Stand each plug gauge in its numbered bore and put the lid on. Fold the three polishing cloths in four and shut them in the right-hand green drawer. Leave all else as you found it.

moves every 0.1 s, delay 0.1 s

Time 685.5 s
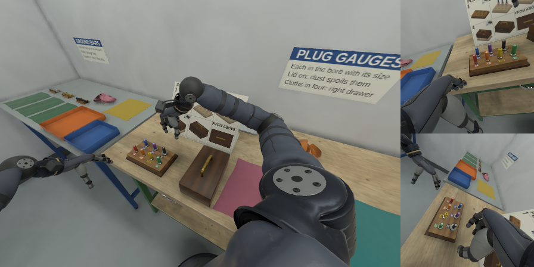C541 R470590353498599489423505563029t515516624i515577625m506544575r490540566l478539560e563575347 L392627331533594497483503401096t515512623i521394624m504394625r487393622l472396602e383581231 E459541

R488500497500497500500 L490500489500497500500 B500500482
R486500496500497500500 L488500487500497500500 B500500480
R484500494500497500500 L487500485500497500500 B500500479
R483500494500496500500 L486500484500496500500 B500500478
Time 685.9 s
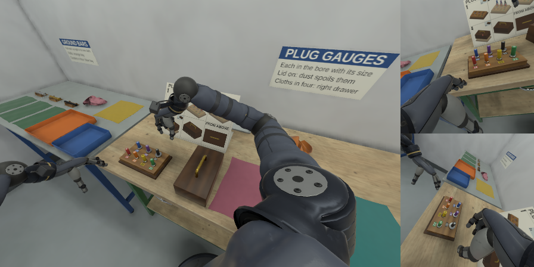C541 R465590352498599489420505560029t515516624i515577625m506544575r490540566l478539560e558577348 L388627326533594499487503401096t515512623i521394624m504394625r487393622l472396602e381581225 E459541

R482500493500496500500 L486499483500496500500 B500500477
R481500492500496500500 L486500481500496500500 B500500476
R481500492500496500500 L485500480500496500500 B500500476
R480500492500495500500 L485500480500496500500 B500500476
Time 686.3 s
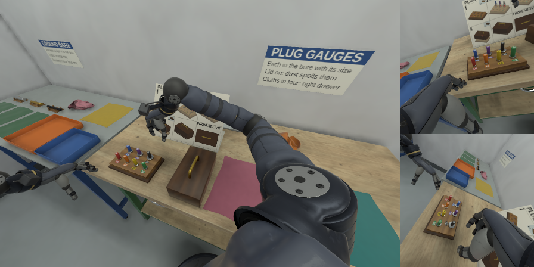C541 R457590349499599489417505555029t515516624i515577625m506544575r490540566l478539560e549578349 L382627319533594501493503400096t515512623i521394624m504394625r487393622l472396602e379581217 E459541

R480500491500495500500 L485500479500495500500 B500500477
R480500490500496500500 L486500479500495500500e494495477 B500500478
R481499490501496501500 L486500479500496500500 B500500479
R482499490500496501500 L487499479500496500500 B500500480
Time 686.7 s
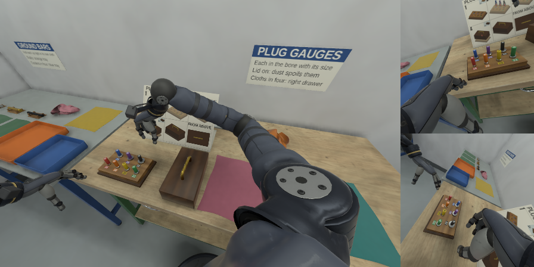C541 R448590345500599489413506550029t515516624i515577625m506544575r490540566l478539560e540578349 L376627310532595503500503400096t515512623i521394624m504394625r487393622l472396602e376580207 E459541

R483500491500496500500 L488500480500496500500 B500500482
R484500491500496500500 L489500482500496500500 B500500485
R485500491500496500500 L490500483500496500500 B500500487
R486500492500497500500 L491500484500497500500 B500500489
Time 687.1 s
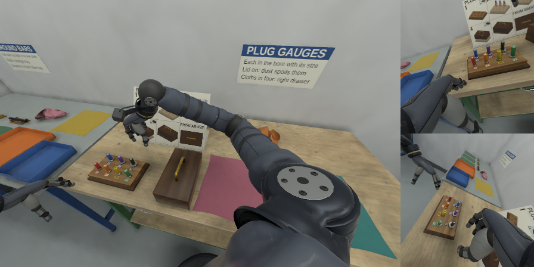C541 R441590341500599489410505544029t515516624i515577625m506544575r490540566l478539560e533579349 L371627302532595505506504400096t515512623i521394624m504394625r487393622l472396602e375579199 E459541

R489500494500497500500 L493500487500498500500 B500500491
R491500495 L495500490500498500500 B500500494
R493500496500499500500 L496500492
R494500496500499500500 L496500492500499500500
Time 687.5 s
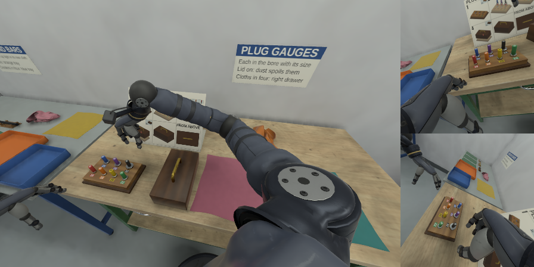C541 R436590338501599489409505540029t515516624i515577625m506544575r490540566l478539560e528579349 L367627296532595507510504401096t515512623i521394624m504394625r487393622l472396602e375579193 E459541

R496499497 L497500494500499499500
R498499498500499501500 L498500496
R499500499 L499500498499499500500
hold
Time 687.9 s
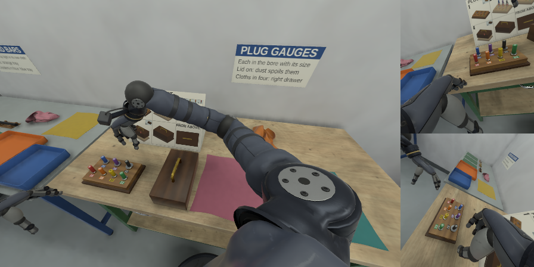C541 R434589337501599489408505539029t515516624i515577625m506544575r490540566l478539560e526579349 L366627294532594507511504401096t515512623i521394624m504394625r487393622l472396602e375578191 E459541

hold
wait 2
Rt500497501i501504501m500500504
Rt500488501i503513502m499502520
Rt500479500i505519501m498523541
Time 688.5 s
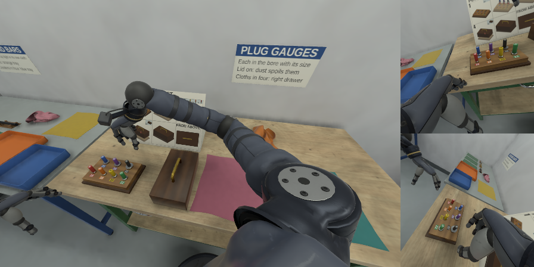C541 R434590337500599489408505539030t515516625i515578625m506544575r490540566l478539560e526579348 L366627294532595507512503401096t515512623i521394624m504394625r487393622l472396602e375578191 E459541

Rt501478498i506522498m499555545
Rt501482498i506515498m501554530
Ri504509498m502541510
Rm501518500
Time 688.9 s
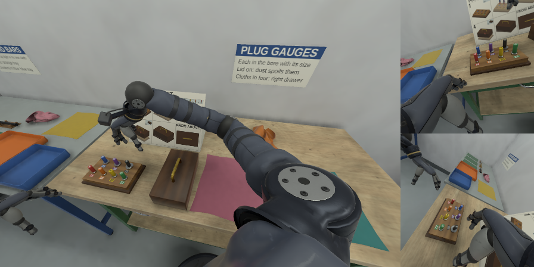C541 R434590337500599489408505539088t515492624i521602625m505588625r490540566l478539560e526579348 L366627294532595507512503401096t515512623i521394624m504394625r487393622l472396602e375578191 E459541

Rt500499500
Rt500501500m500502499
R503500499i500499500
R507501498501499500500t500504501i500496501m500496500
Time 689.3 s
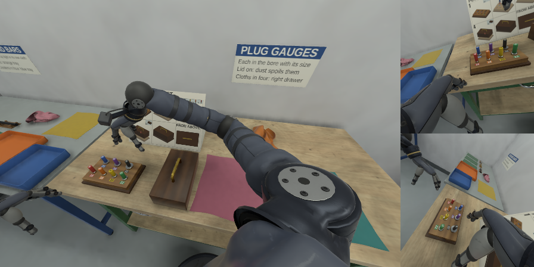C541 R434590337500599489408505539096t515488623i523606624m506606625r490540566l478539560e526579348 L366627294532595507512503401096t515512623i521394624m504394625r487393622l472396602e375578191 E459541

R515503497501497500500t500507502i500495501
R522504496502496499500i500494500m500495500
R530506493502495499500t500505500i500494500m500495500
R536507492503494499500t499507500i500495500m500491500
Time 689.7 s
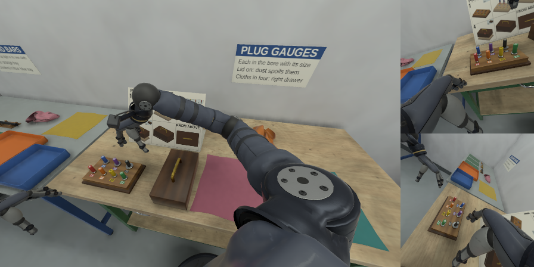C541 R440591336501600491407504536092t516494625i523600625m506602625r490540566l478539560e531580349 L366627294532595507512503401096t515512623i521394624m504394625r487393622l472396602e375578191 E459541

R541508491503493499500t499508499i500494500m500495500
R542508490503493498500t500507499i500490500m500492500
R540509490503493498500t500505498i500489500m500490500
R537509491503493498500t500510500m500488500
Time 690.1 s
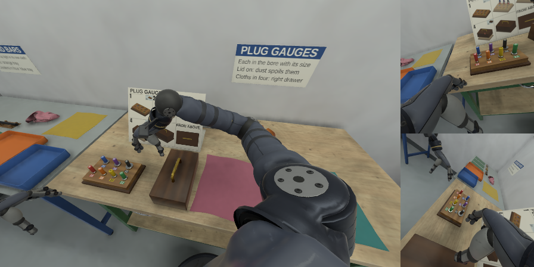C541 R456594332503600496404504527075t515503625i523591625m506594625r490540566l478539560e547581348 L366627294532595507512503401096t515512623i521394624m504394625r487393622l472396602e375578191 E459541

R532509493502495499500t500505500i500494500m500495500
R527510494501497499500t500508500i500495500m500495500
R522513495t500504500i500495500m500495500
R517514496t500504500i500495500
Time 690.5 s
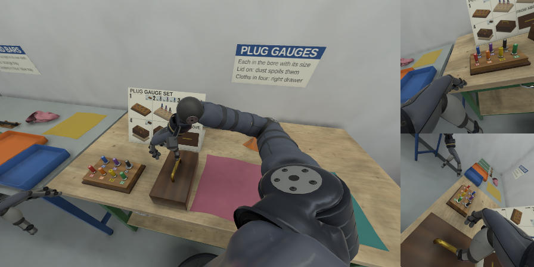C541 R470598329505600500402505520058t515510624i523582625m506584625r490540566l478539560e563579345 L366627294532595507512503401096t515512623i521394624m504394625r487393622l472396602e375578191 E459541

R512511497t500504500i500495500m500495500
R507507498t500504500m500495500
R503503499t500504500
Rt500502500i500499500m500499500
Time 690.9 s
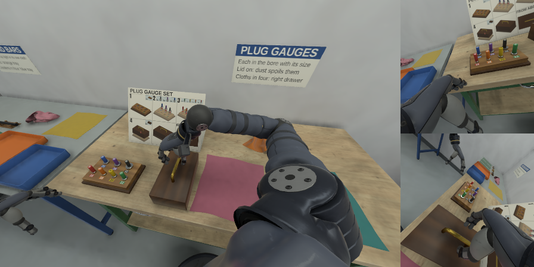C541 R476603328505600500402505520046t515515624i523576625m506577625r490540566l478539560e571578343 L366627294532595507512503401096t515512623i521394624m504394625r487393622l472396602e375578191 E459541

R500500500t500507499i500496499m500497499r500500498l501500498
Rt500501500i500499500m500499500r499500500l501500500
Rt500505500i500498500m500497500r500500499l500500499
Rt500498501i501502501m501501501r500500501l500500501
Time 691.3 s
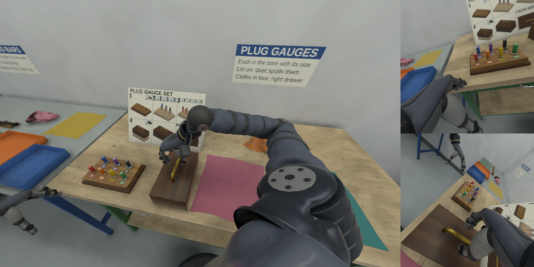C541 R476603328505600499402505520039t515520624i523574625m506574625r490540565l479539559e572578342 L366627294532595507512503401096t515512623i521394624m504394625r487393622l472396602e375578191 E459541

R500501500
Rm500502500
Rt500499500
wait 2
R500502500i500499500m500499500
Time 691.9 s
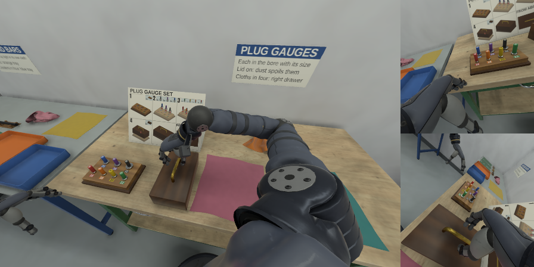C541 R476603328505600499402505520041t515519625i524575626m506575625r490540566l479539560e572579342 L366627294532595507512503401096t515512623i521394624m504394625r487393622l472396602e375578191 E459541

R500505500t500502500m501500500
R500508500t500506499i499497499m500498499r500500499l500500499
R500510500t500504500i500496500m500497500r500500501l501500500
R500510500t500503500i500497500m500498500r499500500
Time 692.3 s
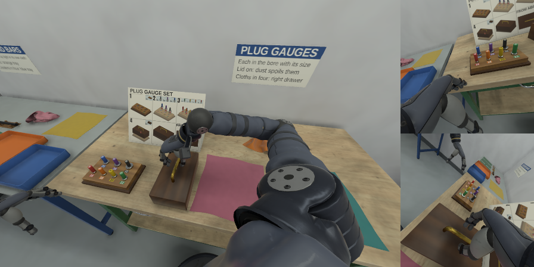C541 R476606328505600499402505520036t515522624i524573625m506574625r490540565l479539559e572579342 L366627294532595507512503401096t515512623i521394624m504394625r487393622l472396602e375578191 E459541

R500510500t500506499i500496500m500497500r500500498l500500498
R500508500t500501500i500499500m500500501r500499500l499500500
R500506500t500505499i500497499m500498499r500500499l500500499
R500503500t500497500i500501500m500499500r500500501l500500501
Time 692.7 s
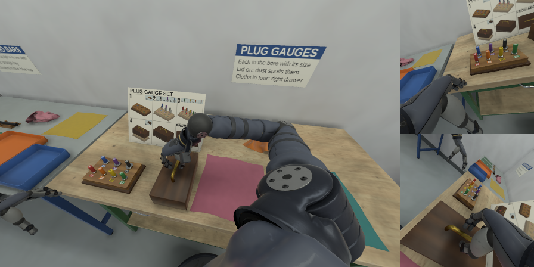C541 R476610328505600499402505520030t515526624i524570625m506572625r490540565l478539559e573580341 L366627294532595507512503401096t515512623i521394624m504394625r487393622l472396602e375578191 E459541

Ri500501500l501500501
Rr500500501
hold
Rt500503500i500496500m500496500
hold
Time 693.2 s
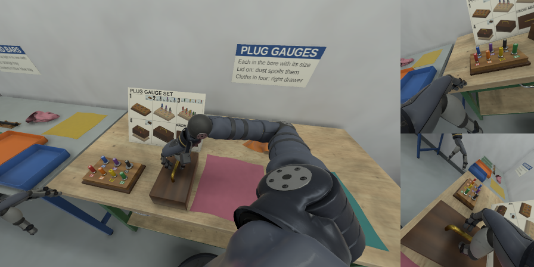C541 R476610328505600499402505520032t515523624i524570625m506570625r490540566l479539560e573581341 L366627294532595507512503401096t515512623i521394624m504394625r487393622l472396602e375578191 E459541

Rt500504500i500495500m500496500
Rt500503500i500495500m500496500
Rt500503500i500496500m500496500
Rt500503500i500495500m500496500
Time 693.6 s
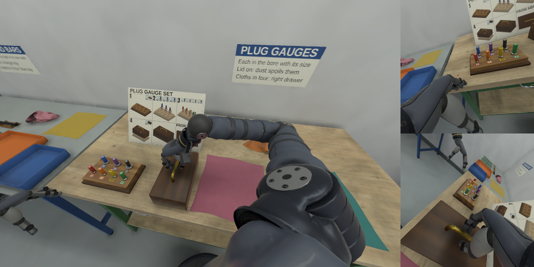C541 R476610328505600499402505520023t515527624i524565625m506566625r490540566l479539560e573581341 L366627294532595507512503401096t515512623i521394624m504394625r487393622l472396602e375578191 E459541

Rt500503500i500495500m500495500
Rt500503500i500495500m500496500
Rt500503500i500495500m500495500
Rt500503500i500495500m500495500
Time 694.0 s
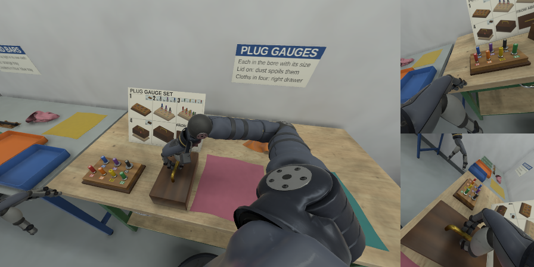C541 R476610328505600499402505520014t515531624i524559625m506560625r490540566l479539560e573581341 L366627294532595507512503401096t515512623i521394624m504394625r487393622l472396602e375578191 E459541

Rt500503500i500500499m500495500
Rt500504501i500501500m500501500
Rt500509498i498494498m500496498r500500499l500500499
Rt502520492i497488496m499490494r500500497l500500497
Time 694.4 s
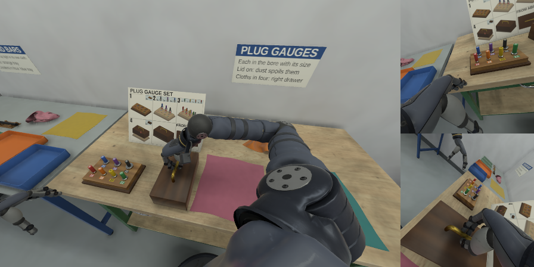C541 R476610328505600499402505520010t515533625i524558625m506557626r490540566l479539560e573581341 L366627294532595507512503401096t515512623i521394624m504394625r487393622l472396602e375578191 E459541

Rt503527487i497483493m499485492l501500497
R500500500i497484494r500500497
Rt503527488i497484494m499486493r500500497l501501497
hold
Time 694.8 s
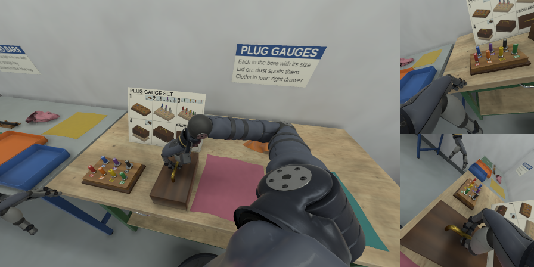C541 R476610328505600499402505520006t516535624i524555625m507556624r490540563l479539557e573581341 L366627294532595506512503401096t515512623i521394624m504394625r487393622l472396602e375578191 E459541

Rr500500497
Rr500501497l500500498
hold
Rm498487494r500501497l500500498
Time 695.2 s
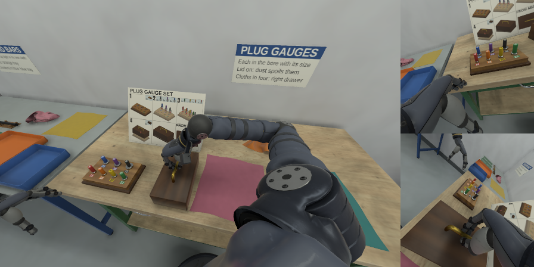C541 R476610328505600499402505520006t516535624i524555626m508556624r490540560l479540554e573581341 L366627294532595507512503401096t515512623i521394624m504394625r487393622l472396602e375578191 E459541

hold
hold
R500495500r499501499l500501499
R500491500
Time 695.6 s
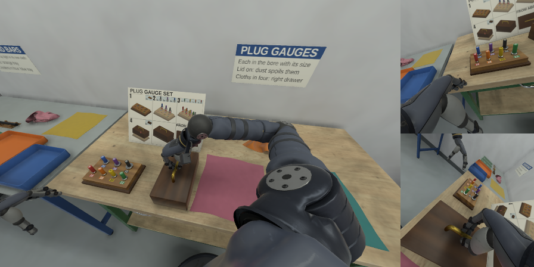C541 R476610328505600499402505520006t516535624i524555626m508555625r490541557l479540552e573581341 L366627294532595507512503401096t515512623i521394624m504394625r487393622l472396602e375578191 E459541

R500487500
R500485499t504528488i496486494m497486493r500502499l500501499
R500483499
R500483500
